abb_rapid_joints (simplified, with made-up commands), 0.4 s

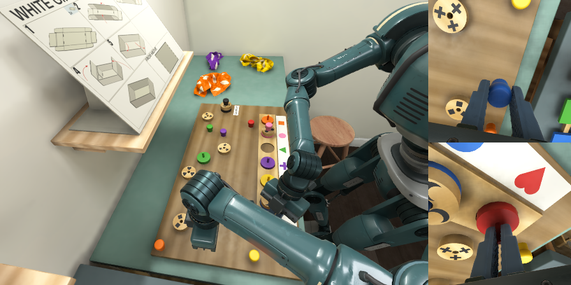R joints 69 -15 -95 73 -126 66 -136, 401 236 56, 27 33 -91, -77 64 1, 6. L joints 82 46 -86 74 -95 87 -152, 552 317 128, 1 0 -100, 0 100 0, 25. Torso joints 428. Base. Camera 482 496 658, 15 -67 -73, -99 -16 -6
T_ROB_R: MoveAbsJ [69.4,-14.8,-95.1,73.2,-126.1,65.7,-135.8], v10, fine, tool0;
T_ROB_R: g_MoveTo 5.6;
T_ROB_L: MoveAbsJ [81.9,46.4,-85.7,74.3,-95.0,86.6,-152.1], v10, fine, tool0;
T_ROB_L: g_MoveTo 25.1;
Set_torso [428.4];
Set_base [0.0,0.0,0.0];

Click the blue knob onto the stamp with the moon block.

T_ROB_R: MoveAbsJ [69.5,-14.9,-94.8,72.9,-125.4,65.8,-136.3], v10, fine, tool0;
T_ROB_R: g_MoveTo 19.6;
T_ROB_L: g_MoveTo 1.0;
Set_base [0.1,0.1,0.0];
